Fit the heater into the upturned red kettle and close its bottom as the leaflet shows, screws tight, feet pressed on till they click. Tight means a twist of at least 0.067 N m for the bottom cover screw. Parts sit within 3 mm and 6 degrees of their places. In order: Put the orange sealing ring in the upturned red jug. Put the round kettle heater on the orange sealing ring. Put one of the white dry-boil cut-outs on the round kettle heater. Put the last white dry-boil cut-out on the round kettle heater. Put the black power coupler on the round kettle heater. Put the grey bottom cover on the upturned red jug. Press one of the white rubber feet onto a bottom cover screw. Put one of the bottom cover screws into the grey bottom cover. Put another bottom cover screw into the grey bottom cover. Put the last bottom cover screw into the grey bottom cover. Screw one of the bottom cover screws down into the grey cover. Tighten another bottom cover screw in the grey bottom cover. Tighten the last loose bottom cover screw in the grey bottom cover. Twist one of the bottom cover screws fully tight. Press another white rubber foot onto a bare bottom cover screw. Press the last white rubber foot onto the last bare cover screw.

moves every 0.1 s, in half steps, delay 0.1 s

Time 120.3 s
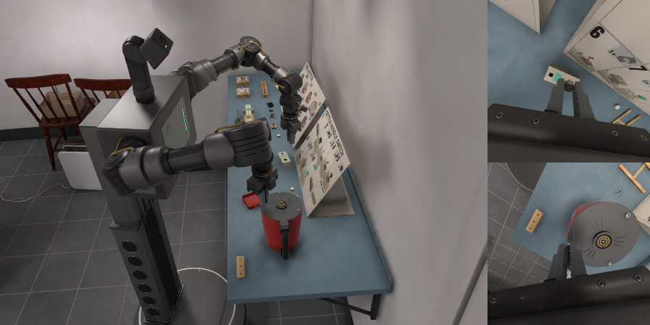C537 R497744516500600500558500582008e490644463 L531774649500600500542500409016e487672677

R503528502500498500500
R502510501
hold
hold
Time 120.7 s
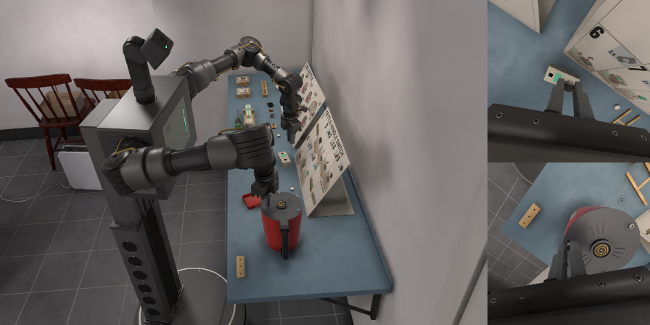C537 R498749516500600500551500586007e491648465 L531774649500600500542500409016e487673677

hold
hold
R501504498
R501508498
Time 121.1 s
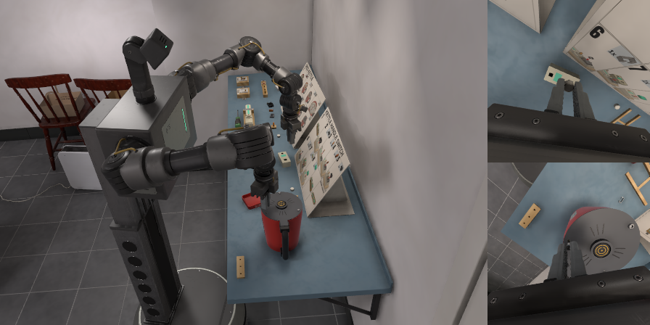C537 R498749516500600500551500586007e491648465 L531774649500600500542500409016e487673677

R499510497501500498500
R498510499
R498510499
R500512500
